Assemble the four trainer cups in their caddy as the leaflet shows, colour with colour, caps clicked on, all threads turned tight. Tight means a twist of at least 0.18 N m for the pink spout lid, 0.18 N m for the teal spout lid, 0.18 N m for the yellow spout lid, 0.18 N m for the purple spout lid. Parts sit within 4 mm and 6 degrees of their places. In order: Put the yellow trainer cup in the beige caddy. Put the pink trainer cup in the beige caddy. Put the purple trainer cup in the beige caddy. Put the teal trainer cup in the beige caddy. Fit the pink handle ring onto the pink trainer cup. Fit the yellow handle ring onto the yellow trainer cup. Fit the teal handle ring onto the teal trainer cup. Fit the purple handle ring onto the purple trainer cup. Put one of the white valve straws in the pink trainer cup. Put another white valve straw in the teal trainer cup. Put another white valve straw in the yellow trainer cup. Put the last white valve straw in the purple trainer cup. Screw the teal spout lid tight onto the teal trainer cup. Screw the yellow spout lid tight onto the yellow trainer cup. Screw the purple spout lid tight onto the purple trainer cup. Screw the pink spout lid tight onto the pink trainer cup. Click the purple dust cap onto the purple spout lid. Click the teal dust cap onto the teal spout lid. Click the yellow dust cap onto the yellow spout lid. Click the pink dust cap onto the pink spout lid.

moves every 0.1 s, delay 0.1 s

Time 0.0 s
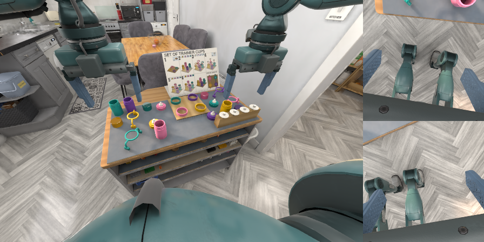C544 R550552332500600499598500520110e604489281 L457546316500600501598500520110e396504275 E488544

hold
B501499504
B503496515
B507492531
B511488546
B514486558
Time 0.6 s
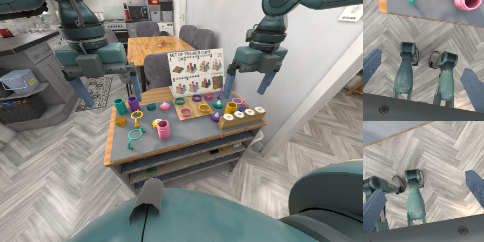C544 R550552332500600499598500520110e604489281 L457546316500600501598500520110e396504275 E488544

B516484567
B517482573
B517481576
B517482574
B516483570
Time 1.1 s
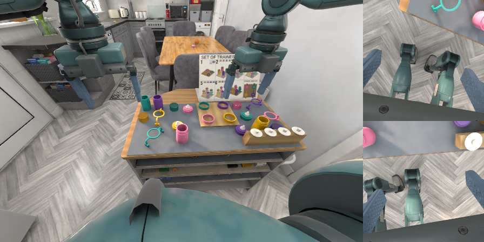C544 R550552332501600499598500520110e605489277 L457546316500600501598500520110e397504276 E488544

B515485562
B512487551
B509491537
B505495522
hold
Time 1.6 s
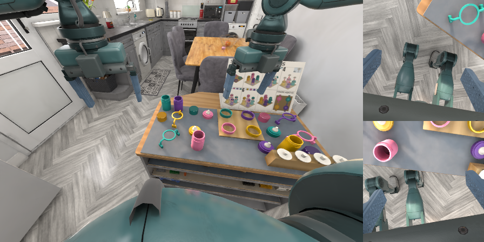C544 R550552332501600499598500520110e604489281 L457546316500600501598500520110e396504274 E488544

hold
hold
hold
hold
E494499
E473497
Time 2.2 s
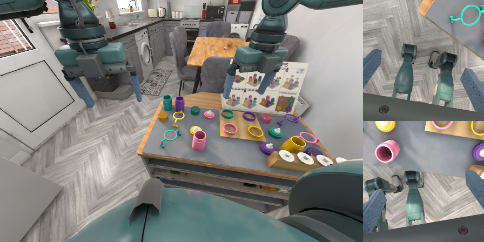C544 R550552332501600499598500520110e604489281 L457546316500600501598500520110e396504274 E488544

E443493
E416490
E406488
E420490
E449494
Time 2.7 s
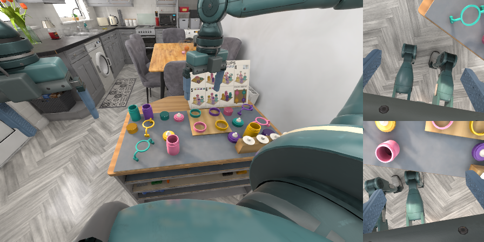C541 R509553343501600500584500554110e578490315 L428547294500600501584500555110e387505233 E467542

hold
hold
hold
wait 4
R501500501
R504499503501501500500
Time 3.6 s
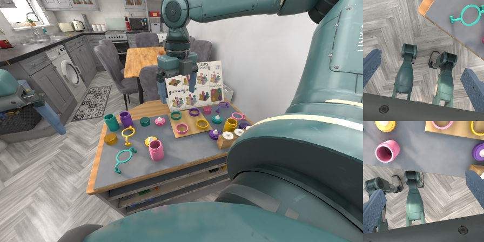C541 R499553343501600500579500561110e570490321 L423547287500600501579500562110e387506223 E462541

R508498505501502500500
R511497507501503500500e508499495
R515496509502504500500e510498492
R518495511503505500500e513499491
R522495512503506500500e516501491
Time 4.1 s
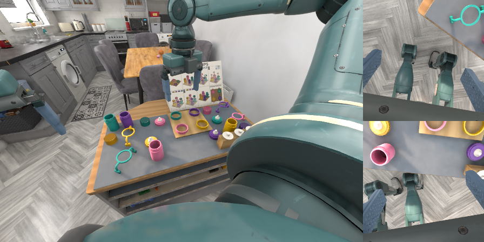C541 R504552346501600502582498557110e575490318 L423547287500600501579500562110e387506223 E462541

R525495513503506500500e518502490
R528495513503507501500e520504488
R531496513502508501500e522506487
R533498513502508501500e523508487
R535499512502508501500e524510487
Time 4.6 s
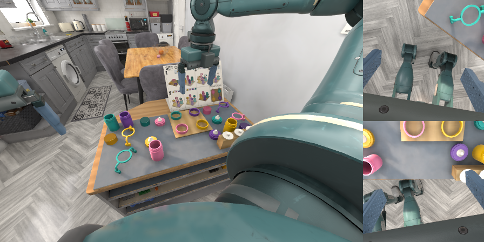C541 R517550352500600506588497548110e584492314 L423547287500600501579500562110e387506223 E462541

R535501510501508502500e524512486
R535504508501508502500e524514486
R534507507500507502500e524517488
R533510505499506502500e523520489
R530513503498506503500e521523490
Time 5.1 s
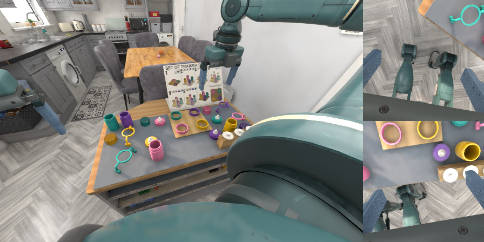C541 R536552357496600508594501534110e599502306 L423547287500600501579499562110e387506223 E462541

R526516502498505503500e519525492
R522519501498504503500e517525494
R518521499497502503500e515528497
R513522499497501503500e512529500
R507523499496499503500e509529503
